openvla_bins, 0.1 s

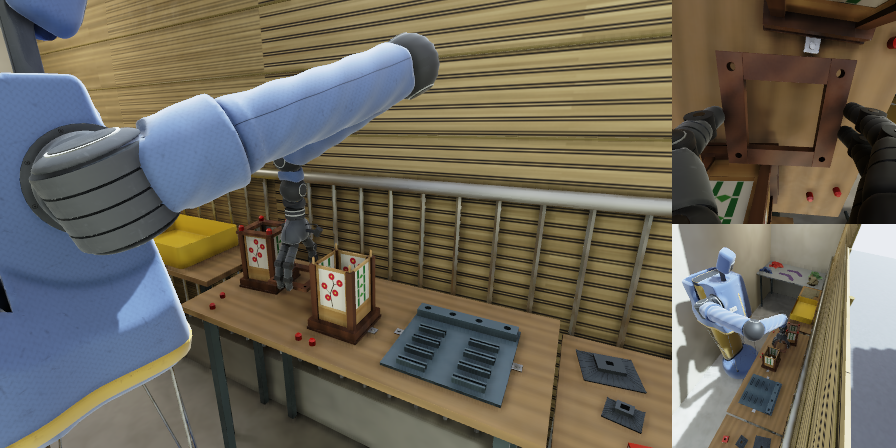R -112 149 1162, 4 95 32, -48 30 -83, 135, tips 0 -80 177, 15 77 178, -15 77 178. Base. Camera 595, -4 -95 -31

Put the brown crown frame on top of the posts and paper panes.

130 112 120 128 129 129 201 128 128 128 128 128 128 128 128 128 128 128 128
